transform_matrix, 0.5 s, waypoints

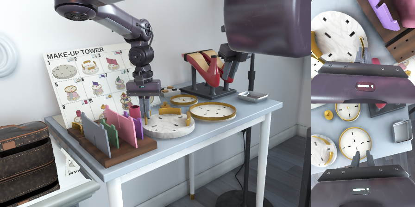R 386 -157 152, 34 -3 -94, -9 -100 0, 20. L 474 149 48, 0 0 -100, 64 76 0, 4. Base. Camera -330 567 389, 82 -47 -32, -51 -86 -6
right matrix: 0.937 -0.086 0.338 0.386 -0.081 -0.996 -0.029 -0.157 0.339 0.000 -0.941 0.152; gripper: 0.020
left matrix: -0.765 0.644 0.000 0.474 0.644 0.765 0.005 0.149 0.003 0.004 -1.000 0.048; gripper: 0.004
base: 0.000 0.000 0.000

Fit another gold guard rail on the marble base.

right matrix: 0.937 -0.086 0.338 0.386 -0.080 -0.996 -0.030 -0.157 0.339 0.001 -0.941 0.152
left matrix: -0.765 0.643 0.000 0.474 0.643 0.765 0.004 0.150 0.003 0.003 -1.000 0.040; gripper: 0.028
